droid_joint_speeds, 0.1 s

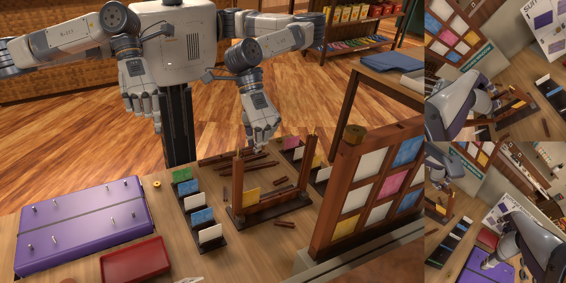R joints 104 56 -80 117 75 -88 61, 524 -210 347, 0 0 -100, 100 0 0, 72, tips 15 -12 123, 15 105 124, 6 43 74, -10 40 66, -22 39 60. L joints 98 20 -91 89 63 -79 71, 629 14 260, 0 1 -100, -100 1 0, 3, tips 15 -34 124, 16 -57 125, 7 -45 63, -10 -42 56, -22 -41 51. Torso joints 717. Base. Camera 1133 -299 719, -74 29 -60, 39 92 -3

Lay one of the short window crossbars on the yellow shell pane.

[0.00, 0.00, 0.00, 0.00, 0.00, 0.00, 0.00, 0.26, 0.000, 0.000, 0.000, 0.000, 0.000, 0.000, 0.000, 0.000, 0.000, 0.000, 0.000, 0.000, 0.000, 0.000, 0.000, 0.00, 0.00, 0.00, 0.00, 0.00, 0.00, 0.00, 1.00, 0.000, 0.000, 0.000, 0.000, 0.000, 0.000, 0.000, 0.000, 0.000, 0.000, 0.000, 0.000, 0.000, 0.000, 0.000, 0.000, 0.000, 0.000, 0.00]
